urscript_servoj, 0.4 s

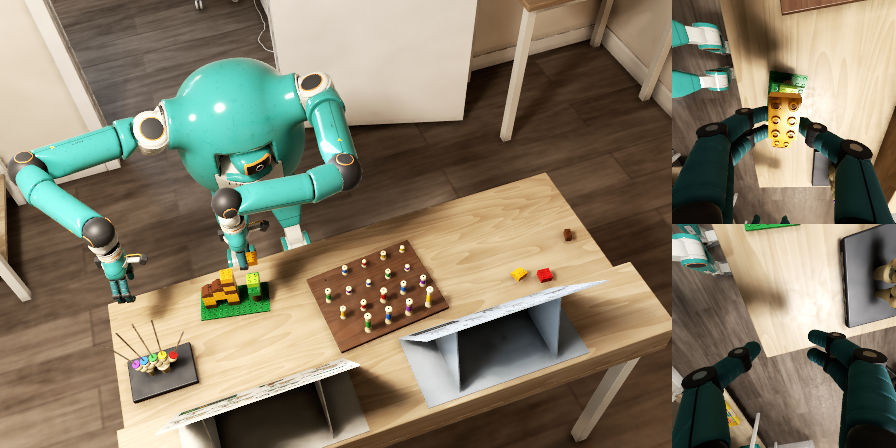R joints 80 99 -51 116 100 -87 49, 431 -369 913, 0 -1 -100, 99 -15 1, 52, tips 0 -35 145, 12 34 146, -12 34 146. L joints 116 29 -65 88 -85 99 83, 457 -62 952, -2 0 -100, 100 -2 -2, 25, tips 0 21 145, 12 -21 146, -12 -21 146. Torso joints 402. Base. Camera 1486 24 2362, -60 10 -79, 24 97 -6
servoj([1.3991, 1.7248, -0.8975, 2.0264, 1.7463, -1.5201, 0.8521]) # right
rq_move(150) # right
set_thumb([0.000, -0.035, 0.145]) # right
set_index([0.012, 0.034, 0.146]) # right
set_middle([-0.012, 0.034, 0.146]) # right
servoj([2.0239, 0.5084, -1.1411, 1.5305, -1.4863, 1.7356, 1.4495]) # left
rq_move(204) # left
set_thumb([0.000, 0.021, 0.145]) # left
set_index([0.012, -0.021, 0.146]) # left
set_middle([-0.012, -0.021, 0.146]) # left
set_torso([0.402])
set_base([0.000, 0.000, 0.0000])

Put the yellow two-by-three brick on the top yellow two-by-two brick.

servoj([1.3987, 1.7254, -0.8973, 2.0264, 1.7473, -1.5187, 0.8516]) # right
rq_move(149) # right
set_thumb([0.000, -0.036, 0.145]) # right
servoj([2.0505, 0.3476, -1.1779, 1.3685, -1.5278, 1.6993, 1.3616]) # left
rq_move(233) # left
set_thumb([0.000, -0.005, 0.133]) # left
set_index([0.012, -0.001, 0.138]) # left
set_middle([-0.012, -0.001, 0.138]) # left
